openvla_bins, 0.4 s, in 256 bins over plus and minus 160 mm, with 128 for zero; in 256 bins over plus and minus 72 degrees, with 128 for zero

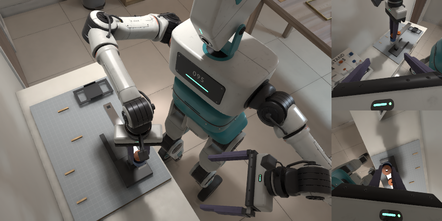R -85 144 859, -7 54 84, -100 1 -9, 32. L 121 196 735, -75 17 64, 23 -84 49, 128. Base. Camera 1095, 6 -54 -84

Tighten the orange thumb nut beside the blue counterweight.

128 128 128 123 172 197 42 128 128 128 128 128 128 255 128 128 128
